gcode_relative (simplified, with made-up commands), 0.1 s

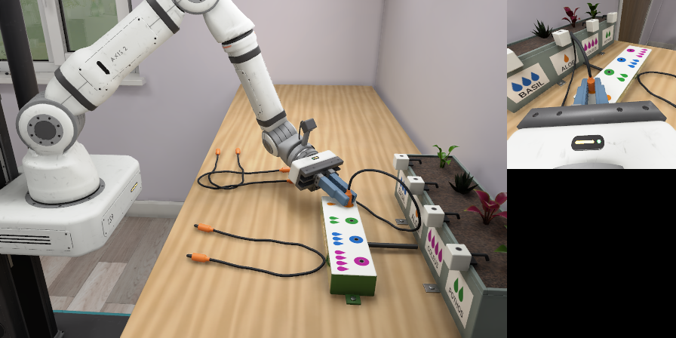R 672 -40 57, 62 -73 -29, -76 -65 -1, 12. Base. Camera 544 -823 464, -7 91 -41, 100 8 0

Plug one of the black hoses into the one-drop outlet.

G91 G1 X0.0 Y0.0 Z0.0 A0.0 B0.0 C0.0 S40.0
